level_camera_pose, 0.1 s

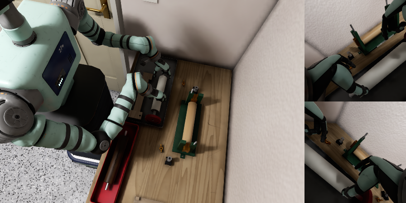R 43 912 460, 3 100 8, 97 -1 -22, 43, tips 13 1 105, 13 77 106, 5 37 62. L 72 923 600, -4 97 -23, -98 1 22, 43, tips 13 -1 105, 12 -77 105, 5 -37 62. Base. Camera 1795, 2 90 44, 100 -2 0
R511728365503600508597499478043t500500500i500500500m500500500 L518731400496597477402501522043t500500500i500500500m500500500 B500500500

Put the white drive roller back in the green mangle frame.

R510730365503600509598499478043m500500499 L518733400495597478402500522043i500499500
